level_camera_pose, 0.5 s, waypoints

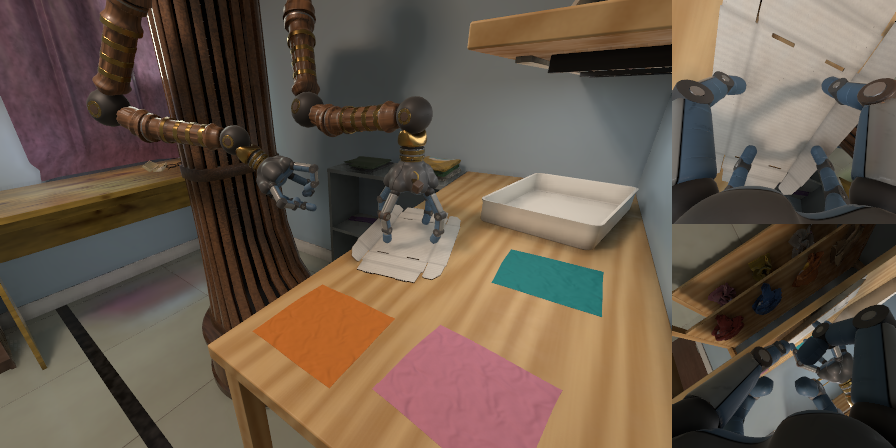R -82 300 833, 74 64 -22, 61 -77 -19, 15, tips 0 0 179, 34 0 132, 0 35 132, -34 0 132. L 179 341 752, 0 100 0, -76 0 -65, 140, tips 0 80 179, 80 0 179, 0 -79 179, -79 0 179. Base. Camera 1178, -1 40 92, 100 4 0
R480575458574564478561423481015t500500500i500500500m500500500r500500500 L545585438500600500424500435140t500500500i500500500m500500500r500500500 B500500500

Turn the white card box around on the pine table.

Rt500501499 L545585441500600500443500418140i501500500
